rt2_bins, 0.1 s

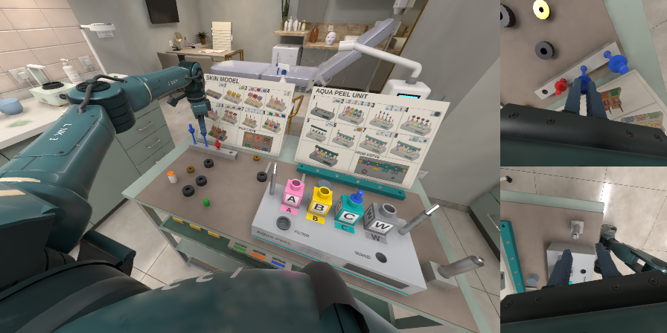R 349 -353 225, 0 0 -100, -94 -33 0, 39. L 601 425 123, 0 0 -100, 71 70 0, 11. Base. Camera 107 30 477, 68 26 -68, 36 -93 0

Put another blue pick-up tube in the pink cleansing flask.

0 128 128 128 128 128 128 164 128 128 133 128 128 128 239 128 128 128
